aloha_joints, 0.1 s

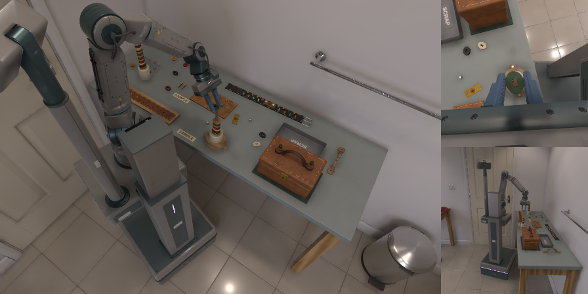R joints 31 4 -59 131 -36 50 -72, -42 -346 254, -51 -6 -86, -11 99 0, 27. Torso joints 527. Base. Camera -650 170 1118, 42 -38 -82, -64 -77 3
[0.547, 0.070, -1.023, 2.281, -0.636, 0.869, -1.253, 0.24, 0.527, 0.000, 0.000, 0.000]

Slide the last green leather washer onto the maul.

[0.555, 0.078, -1.025, 2.281, -0.620, 0.859, -1.271, 0.15, 0.527, 0.000, 0.000, 0.000]
